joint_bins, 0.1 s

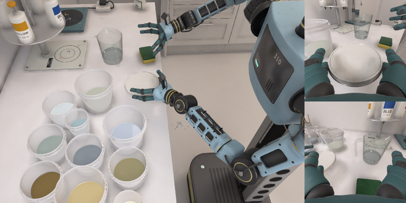R joints -66 66 36 113 -154 -14 -52, 468 -416 151, 92 30 -24, 31 -95 0, 112, tips 18 -85 119, 19 85 119, -19 85 119, -19 -85 119. L joints 17 0 -59 85 -12 -21 118, 472 -206 83, 63 -73 -25, -75 -66 0, 112, tips 19 75 126, 19 -75 126, -19 -75 126, -19 75 126. Torso joints 766. Camera 486 521 874, -3 -62 -78, -100 5 0

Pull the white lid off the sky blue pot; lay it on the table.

128 128 128 128 128 128 128 255 128 128 128 128 128 128 128 128 128 128 128 128 128 127 128 123 128 133 127 255 128 128 128 128 128 128 128 128 128 128 128 128 128
